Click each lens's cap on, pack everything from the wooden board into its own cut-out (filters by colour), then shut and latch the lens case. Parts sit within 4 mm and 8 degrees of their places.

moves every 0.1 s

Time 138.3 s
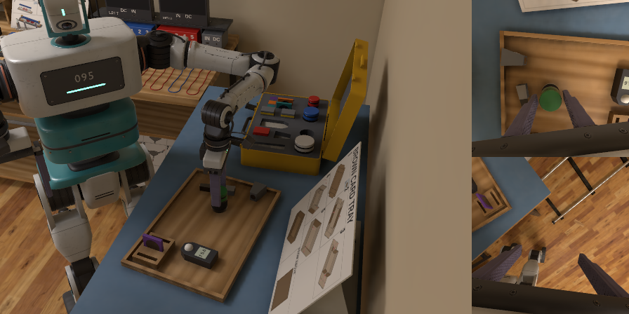C537 R379683447500600500412500452128e305626451 L489722498500600500482500402057e521658566

L500500500500500500460
L500500500500500500460
L500500500500500500490
L500500500500500500490
L500500500500500500490
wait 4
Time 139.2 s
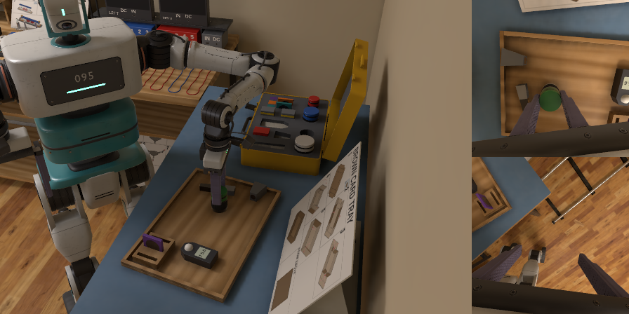C537 R379683447500600500412500452128e305626451 L489722498500600500482500402045e521658566

L500484500
L501466501
L506452505
L512449513e503477512
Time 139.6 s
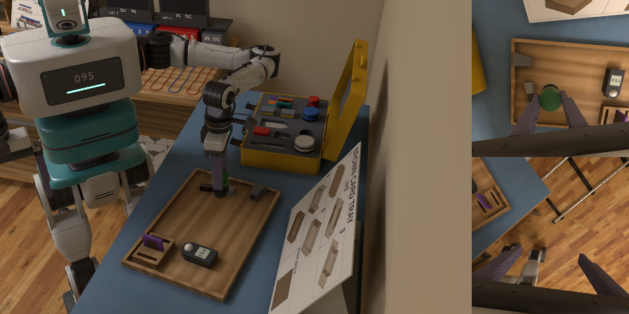C537 R379683447500600500412500452128e305626451 L491706499500600500482500402045e521653566

L524461526
L535478538
L541491544
L542497545
